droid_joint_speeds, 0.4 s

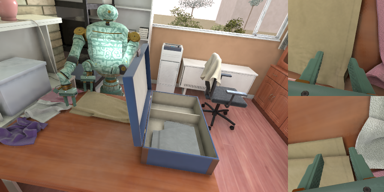R joints 61 3 -22 47 56 -104 -122, 652 -166 56, 17 12 -98, -18 -97 -15, 47. L joints 46 -11 -73 83 52 -125 -74, 419 -115 46, 43 5 -90, -18 -97 -13, 46. Torso joints 320. Base. Camera 1538 280 709, -85 6 -52, 2 100 9

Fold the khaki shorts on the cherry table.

[0.02, -0.03, -0.05, -0.22, -0.08, 0.25, -0.13, 0.57, 0.02, -0.06, -0.10, -0.15, -0.12, 0.18, -0.01, 0.58, 0.000, 0.000, 0.000, 0.000]
